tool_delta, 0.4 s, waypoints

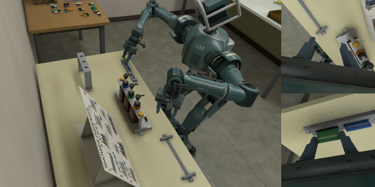R -20 943 1318, -31 94 -13, 39 0 -92, 55. L 184 764 678, 0 100 0, -92 0 40, 63. Base. Camera 995, 6 69 72, 100 -9 0

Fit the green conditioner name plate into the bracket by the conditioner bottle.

R475567464499500500494 L500500500 B500500500
